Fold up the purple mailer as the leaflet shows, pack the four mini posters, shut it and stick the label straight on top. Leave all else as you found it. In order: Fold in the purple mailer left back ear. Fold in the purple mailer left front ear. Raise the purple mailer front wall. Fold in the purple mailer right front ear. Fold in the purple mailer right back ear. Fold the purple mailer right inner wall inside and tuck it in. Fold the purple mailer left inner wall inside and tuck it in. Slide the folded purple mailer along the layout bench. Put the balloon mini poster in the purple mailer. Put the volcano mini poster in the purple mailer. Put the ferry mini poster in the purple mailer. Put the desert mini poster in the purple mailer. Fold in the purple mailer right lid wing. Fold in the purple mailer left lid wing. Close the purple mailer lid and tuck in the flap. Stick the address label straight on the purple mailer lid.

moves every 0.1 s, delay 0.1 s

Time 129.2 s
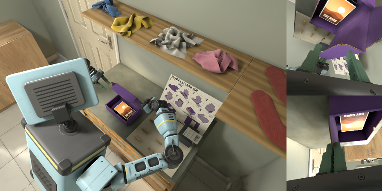C552 R501750425453570553435512425002e537713319 L435732452565571472539501592050e336731453

L491509544505514497500
L503514545505513497500
L509514541504512497500
L509511535504510498500
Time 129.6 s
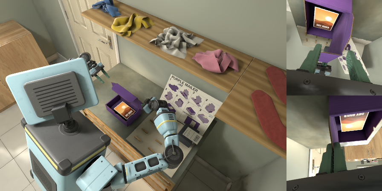C552 R501750425452570553435512425002e537713319 L432736472561570463558492581050e339732454

L506509524504506499500
L504506514503503499500
L503503506501502500500
hold
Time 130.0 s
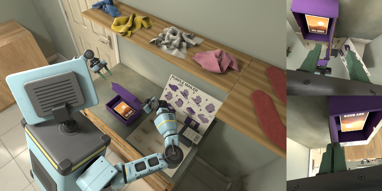C552 R501750425452570553435512425002e537713320 L434739481559570460565488575050e349732456

L501500501
hold
hold
L505507496500500500494
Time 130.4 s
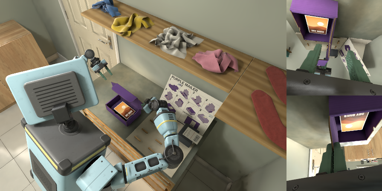C552 R501750425452570553435512425002e537713320 L435739482559570460565488575050e350732456

L511514492500501500500
L514518490
L515519489
L514516490
